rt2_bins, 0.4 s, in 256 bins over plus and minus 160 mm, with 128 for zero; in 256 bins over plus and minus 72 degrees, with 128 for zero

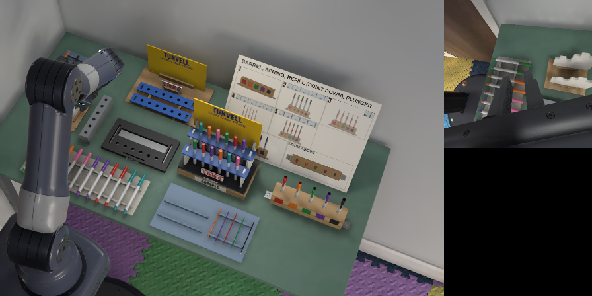R 464 210 221, -30 57 -77, 89 46 0, 20. Base. Camera -286 -540 1689, 48 17 -86, 41 -91 4

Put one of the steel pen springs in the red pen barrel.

0 127 128 129 128 128 128 209 152 128 128
